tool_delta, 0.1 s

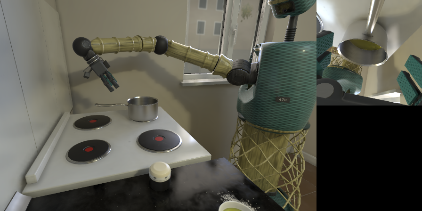R -227 174 847, 52 83 18, -31 -1 95, 112. Camera 361, 0 31 95, 100 -1 0

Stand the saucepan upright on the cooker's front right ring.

R501501500
